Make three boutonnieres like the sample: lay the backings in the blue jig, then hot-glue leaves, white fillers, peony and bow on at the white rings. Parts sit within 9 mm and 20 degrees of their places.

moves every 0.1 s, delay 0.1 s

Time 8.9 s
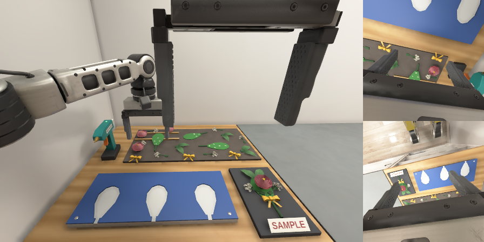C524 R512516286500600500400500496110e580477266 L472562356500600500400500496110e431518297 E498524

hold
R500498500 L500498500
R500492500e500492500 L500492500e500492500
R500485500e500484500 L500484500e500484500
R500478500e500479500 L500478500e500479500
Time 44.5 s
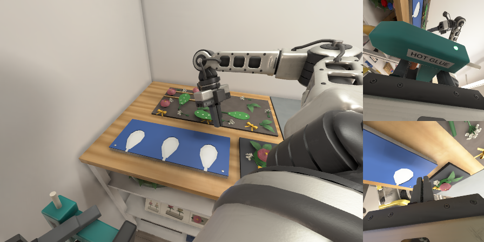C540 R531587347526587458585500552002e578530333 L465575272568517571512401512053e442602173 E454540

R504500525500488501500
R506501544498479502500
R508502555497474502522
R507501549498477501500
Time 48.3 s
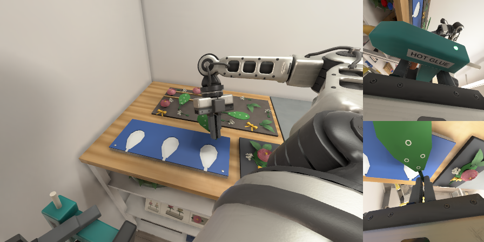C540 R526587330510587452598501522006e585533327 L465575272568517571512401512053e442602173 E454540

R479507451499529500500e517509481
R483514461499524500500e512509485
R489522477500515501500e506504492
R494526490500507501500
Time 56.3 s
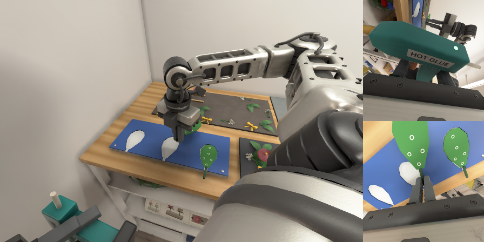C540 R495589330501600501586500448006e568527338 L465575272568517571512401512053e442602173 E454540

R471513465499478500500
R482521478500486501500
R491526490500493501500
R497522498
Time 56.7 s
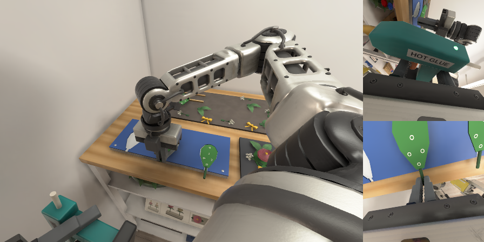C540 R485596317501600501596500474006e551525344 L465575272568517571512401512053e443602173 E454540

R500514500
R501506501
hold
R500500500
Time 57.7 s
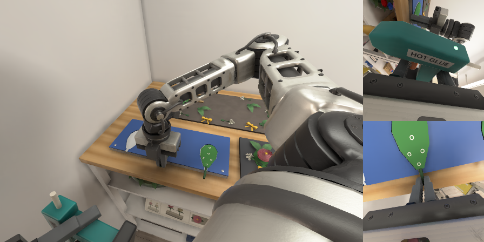C540 R484601318500600500596500474006e549528344 L465575272568517571512401512053e442602173 E454540

R500503499
R500501498
hold
R500501498500500500510
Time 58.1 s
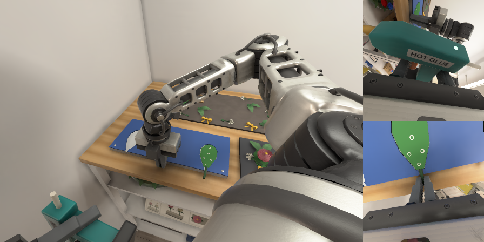C540 R484602317499600500596501474006e549529344 L465575272568517571512401512053e442602173 E454540

R500501499500500500508
hold
hold
hold
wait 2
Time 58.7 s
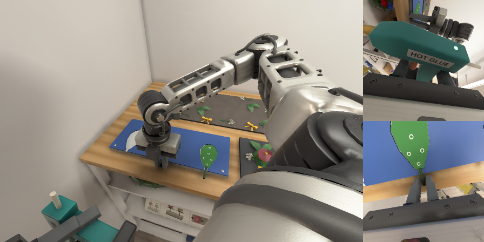C540 R484602317499600500596501474014e549529344 L465575272568517571512401512053e442602173 E454540

R500488500
R500476501
R501469509
R504469521
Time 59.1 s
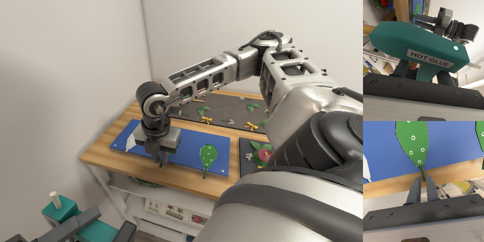C540 R484595318499600500596501474014e550527344 L465575272568517571512401512053e442602173 E454540

R507480540501500499500
R509493554502501499510e518499495
R510500563502501499500e515501496
R510500565502501499500e510501497
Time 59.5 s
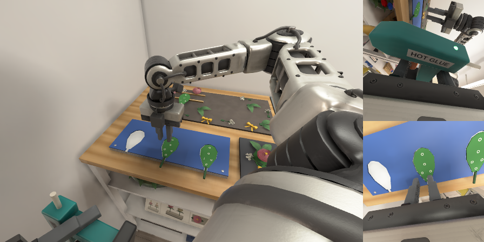C540 R487589336500600502596500473024e557525342 L465576272568517571512401512053e443602173 E454540

R511501566503501499500e503501499
R511501566
R511500566503500500500
R510501566503501499500
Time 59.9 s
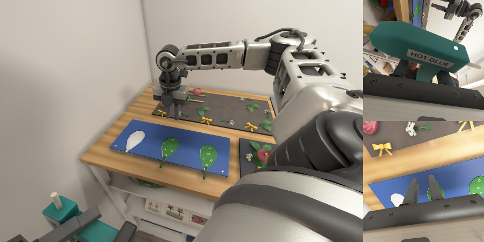C540 R492589367501600504596500472024e559526341 L465576272568517571512401512053e443602172 E454540

R509500565503501499500
R509501561503501499500
R507501546
R504500530
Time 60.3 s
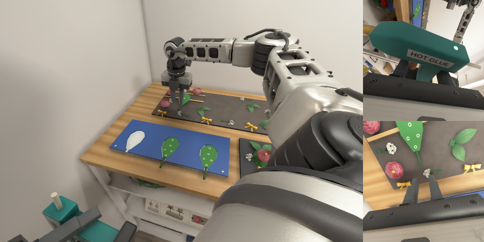C540 R496589392502600507596500470024e551527344 L465576272568517571512401512053e443602172 E454540

R501500515
R500500505
R500500500501500500500
R500500500
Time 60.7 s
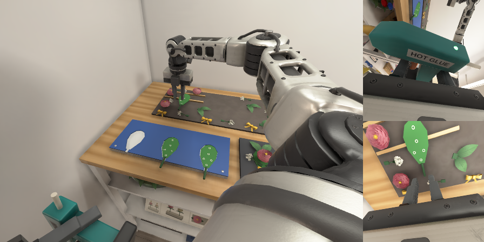C540 R496589396502600507596500471024e548527344 L465576272568517571512401512053e443602172 E454540

R500501500500500500500
R499506499495500502500
R499512497490500504500
R500519497487500505500
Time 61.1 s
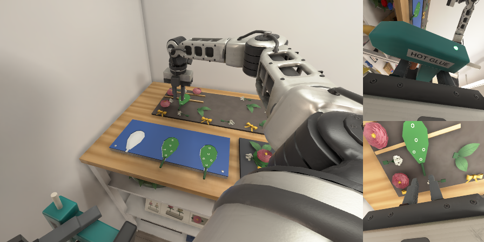C540 R496591395500600503596500470024e548528344 L465576272568517571512401512053e443602173 E454540

R500524497487500505500
R499524498492500503500
R499520499
R500513500
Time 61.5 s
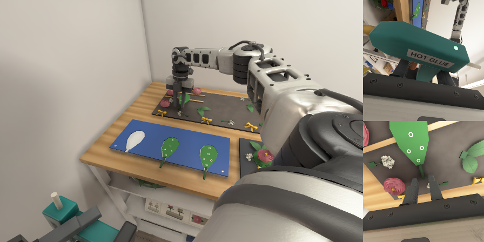C540 R496601394495599488596501470024e542534345 L465576272568517571512401512053e443602172 E454540

R500508500
R500504500
hold
R500500500500500500483
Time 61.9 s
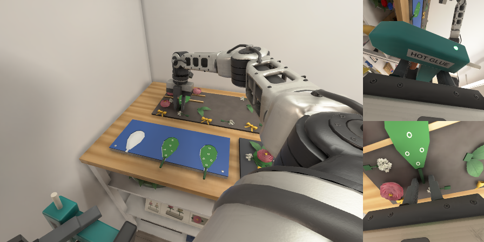C540 R496603394495599488596501470024e542535345 L465576272568517571512401512053e443602172 E454540

hold
hold
hold
hold
R500500500500500500497
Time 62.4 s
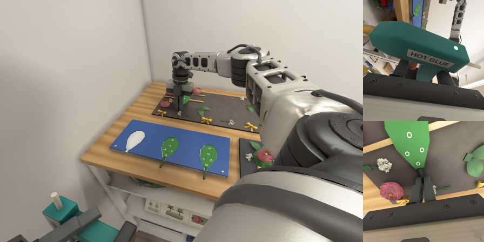C540 R496603394495599488596501470006e542535345 L465576272568517571512401512053e443602172 E454540

hold
hold
R500488500500500500507
R499476499
R495467492e506483499
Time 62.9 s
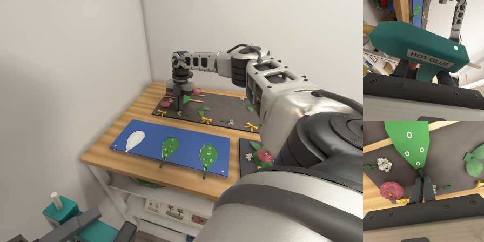C540 R496602394495599488596501470006e542534345 L465576272568517571512401512053e443602172 E454540

R489466483499500500500
R480477468498500500500
R472491456497499501500
R468499450497499501500
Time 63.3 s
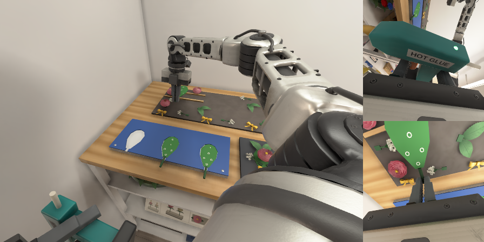C540 R491588387495599488596501470006e546527344 L465575272568517571512401512053e442602173 E454540

R466500449496499501500
R465500448
R465501447497499501500e488495501
R466500447496499501500
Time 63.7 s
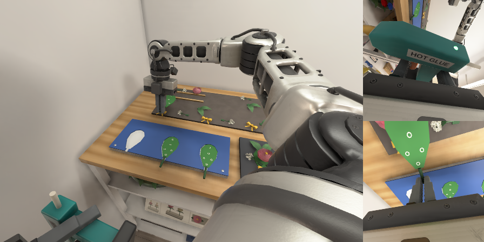C540 R475588362494598483596501472006e544526344 L465575272568517571512401512053e442602173 E454540

R466500448496499501500
R466501448497499501500
R466501449497499501500
R469504453497499501500
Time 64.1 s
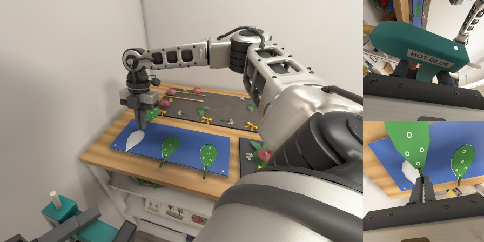C540 R461589340494598479596500473006e534526345 L465575272568517571512401512053e442602173 E454540

R474511460
R483520474498500500500
R492526488
R498523497
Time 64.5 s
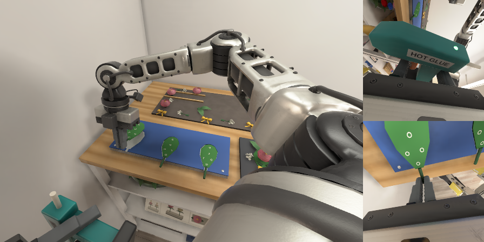C540 R452593326494597476597500474006e526527344 L465575272568517571512401512053e442602173 E454540

R499514499
R500506500
hold
R501500501
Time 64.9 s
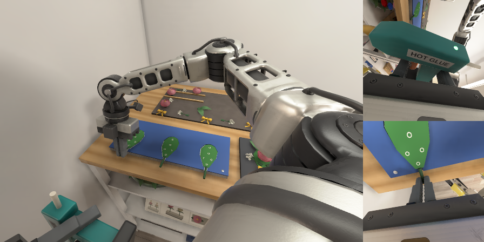C540 R451600325494597476597500474006e525531344 L465575272568517571512401512053e442602173 E454540

hold
hold
R500500501501500501500
R500501502503500501500
R500503502
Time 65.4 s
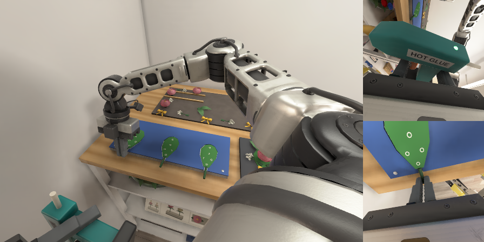C540 R451600325493597476597500474006e525531344 L465575272568517571512401512053e442602173 E454540

R500503502
R500502501
R500502500
R500501499
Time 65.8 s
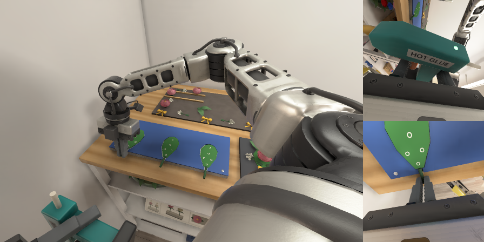C540 R451601325493597478597501474006e525531344 L465575272568517571512401512053e442602173 E454540

R500501499500500500510
R500500499500500500508
R500500500
hold
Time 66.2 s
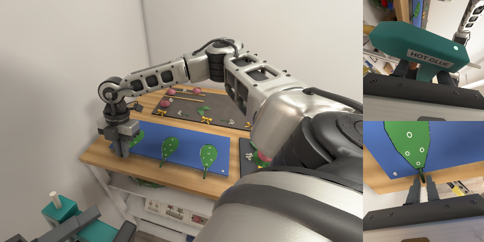C540 R451601325493597478597501474014e525531344 L465575272568517571512401512053e442602173 E454540

hold
hold
R500488500
R501476502500499500500
R503466510501493500500e504484500
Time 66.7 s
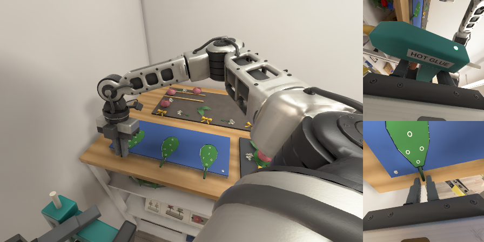C540 R451598325493597478597501474014e525530344 L465575272568517571512401512053e442602173 E454540

R507466521502486499500e503482499
R511477540504475499500
R515493551506467499500
R513499546505471500500
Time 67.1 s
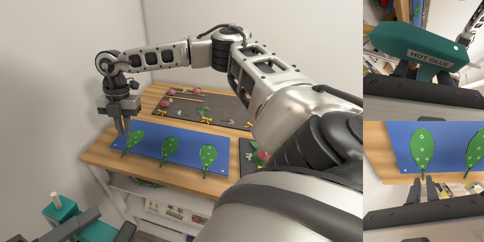C540 R455587338499598481600501501014e527524344 L465575272568517571512401512053e443602173 E454540

R510501531503479500500
R505501515502489500500
R502501505
hold
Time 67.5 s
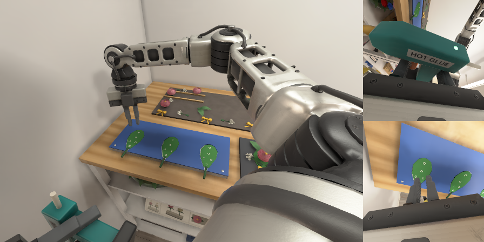C540 R458587349503599486596501527014e527525344 L465575272568517571512401512053e442602173 E454540

hold
B500500499
B500500490
B500500474
B500500456
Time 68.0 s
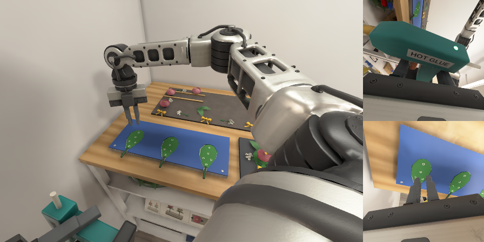C540 R458587349503599486596501526014e529525344 L465576272568517571512401512053e442602174 E454540

R501500501 B500500443
B500500437
R501500500 B500500439
B500500448
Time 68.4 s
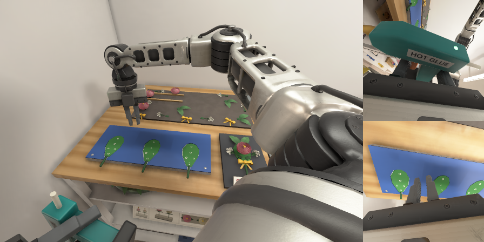C540 R458587349503599486596501526014e527525344 L465575272568517571512401512053e442602173 E454540

B500500462
B500500480
R499500500
R498500499
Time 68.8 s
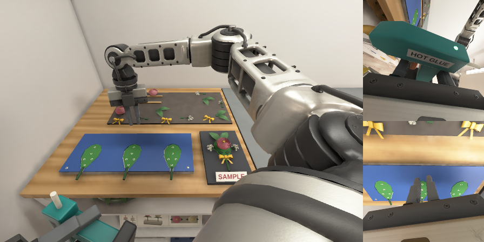C540 R458587349503599486596501526014e527525344 L465575272568517571512401512053e442602173 E454540

hold
hold
hold
R503500507501496500500 L503499508500501500500
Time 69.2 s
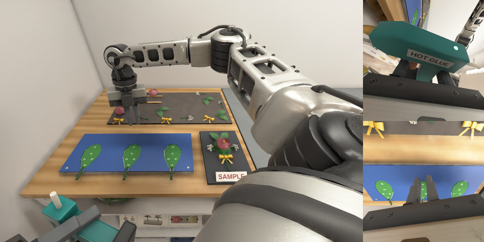C540 R458587349503599486596501526014e527525344 L465575272568517571512401512053e442602173 E454540

R508501517502490500500 L506499519501502501500
R515502532503481501500 L510499535502503501500
R520503544504474502500 L514499548502504502500
R523502552505470503500 L516498556502505502500e498500561
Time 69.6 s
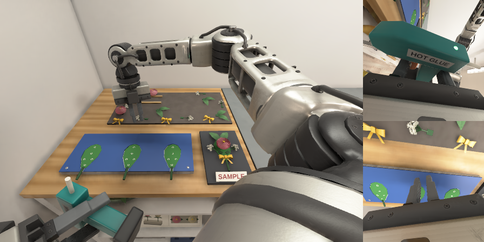C540 R461587356505599489591500540014e528525344 L467575280570517569513401511053e441603182 E454540

R524502554505468503511 L517497558503505502500e502496562
R524502553505468504500 L518497558503505502500e503491560
R521502548504470504500 L517498559503505503500e503485558
R516502537503477503500 L517498558503505503500
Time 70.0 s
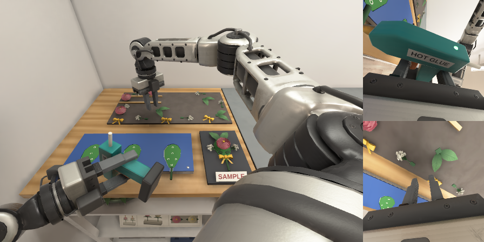C540 R471588378503600497565501576025e532527345 L474575305575517564517402506052e440602207 E454540

R510501523502485502500 L516501554502505502500
R504500510501492501500 L512509542502504501500
R501499503 L508515528501502501500
L504516514
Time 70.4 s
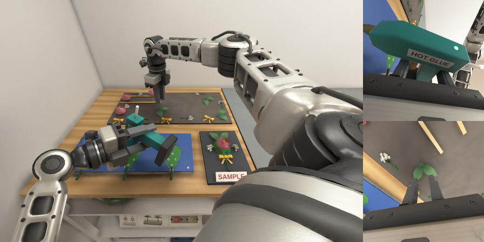C540 R476589390500600500544501590025e532528345 L481577328579517558521402501052e443593229 E454540

L501511505
R500500500
hold
hold
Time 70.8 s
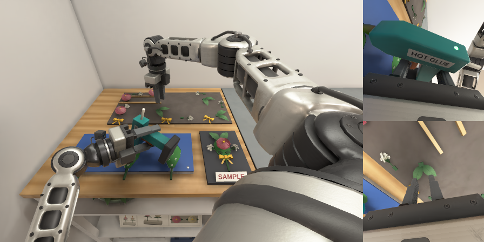C540 R476589390500600500544500590025e532528345 L482581331579518558521402501052e443593230 E454540

hold
R493506502500499500500 L500500499501500500490
R487512505
R484520506500498499500 L499500500
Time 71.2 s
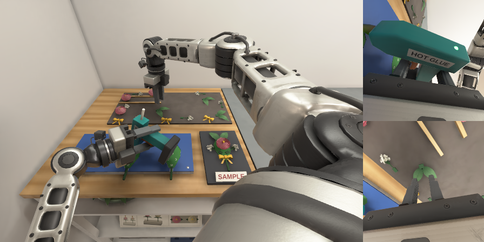C540 R474590390500600500543500590025e530529345 L481581330579517559521402500048e443593230 E454540

R485524506501498499500
R490524504
R497520502 L500499500500500500493
R500514501 L501499500500500500504
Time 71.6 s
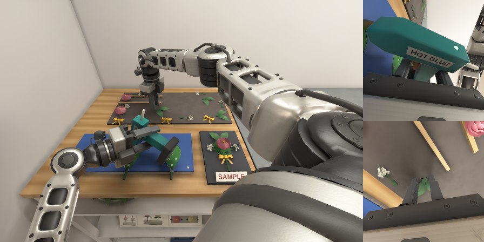C540 R469600392501600500542500591025e521534343 L481581330579517559521402500048e444593229 E454540

R500508500
R500503500
hold
hold
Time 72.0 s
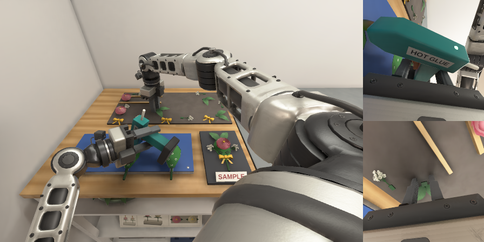C540 R469603392500600500542499591025e520536343 L481581330579517559521402500048e444593229 E454540

R500500500500500500486 L500500500500500500510
L500500500500500500504
hold
hold
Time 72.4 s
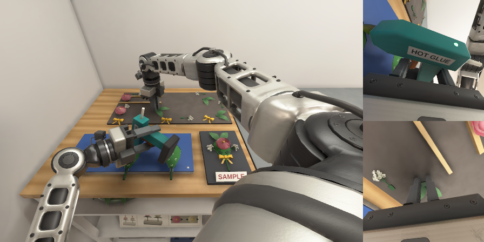C540 R469603392500600500542499591014e520536343 L481581331579517559521402500053e444593229 E454540

hold
hold
R500488500 L500489500
R499476499500499500500 L499480498
R494466494500494500500 L496479492500499499500
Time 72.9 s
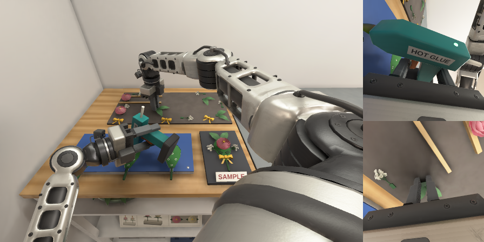C540 R469600392500600501542499591014e520535343 L482579330579517559521402500053e443593230 E454540

R487466487500487500500 L492487483499498499500
R478476477500476500500 L486494467498496499500
R472490468499466500500 L481499454498495498500e495520458
R471498463499460500500 L477501446498494498500e496521449
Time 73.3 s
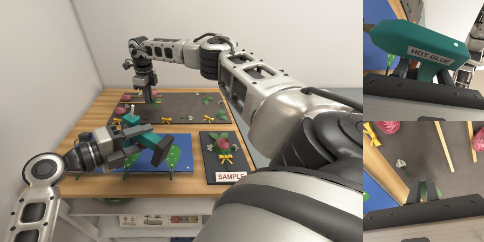C540 R460589383500600500509500600014e520529343 L476574317576517562520402503053e440598219 E454540

R474500461500459500500 L476501444498494498500e496517445
R480500459500459500500 L477502443498494498500
R485500458500459500500 L477502443498494497500
R491500457500459500500e505495501 L476501443498493497500
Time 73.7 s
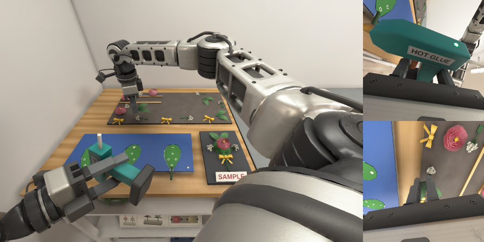C540 R452588368500600500457500590014e519528343 L468575296571517568517402508053e439602201 E454540

R496500456500458500500 L476501444498493498500e503499438
R502500455499458500500 L477501445498494498500e506494439
R507501455499459500500 L479501449498495498500e509489442
R512500455499460500500 L484501461499496499500e508488455
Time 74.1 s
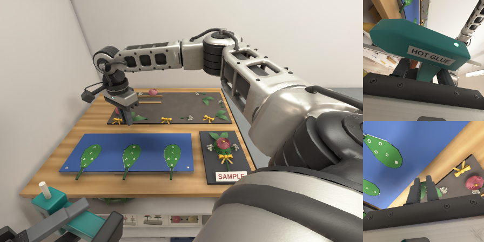C540 R451588349500600500413500549014e522526343 L458575273565517574512402512053e440602175 E454540

R515500457500463500500 L490501475499497499500
R513500467500472500500 L494501489
R510500478499482499500
R505500489499491499500 L499500500
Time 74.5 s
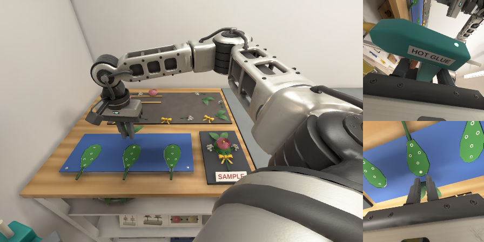C540 R457588334500600501400500503014e528526344 L454576263562518576511402514053e443598161 E454540

hold
hold
hold
R501505500
R501511501
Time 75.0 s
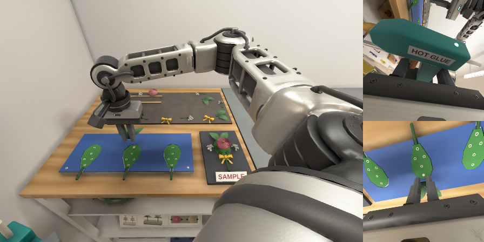C540 R458589332500600500400500498014e528526344 L454576263562518576511402514053e443598161 E454540

R501518501
R500522501
R500521500
R500518500
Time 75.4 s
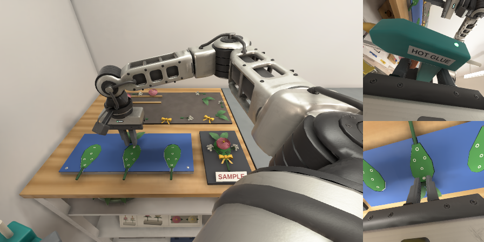C540 R458596332500600500400500498014e528530344 L454576263562518576511402514053e443598161 E454540

R500512500
R500508500
hold
R500502500500500500508
